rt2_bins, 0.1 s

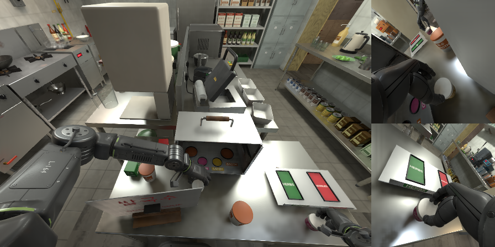R 262 -499 53, 2 -1 -100, 86 -51 2, 35, tips 13 15 104, 18 62 106, 4 63 105, -10 63 102, -23 65 92. L 375 -38 78, 0 0 -100, 1 100 0, 50, tips 13 -8 105, 18 -70 106, 3 -70 106, -11 -70 102, -23 -72 92. Base. Camera 134 4 671, 72 4 -70, 5 -100 0

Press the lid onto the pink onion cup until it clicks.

0 128 128 129 128 128 128 154 128 127 128 128 129 128 128 128 128 128 128 128 128 129 128 128 128 128 128 128 128 98 128 128 128 128 128 128 128 128 128 128 128 128 128 128 128 128 128 128
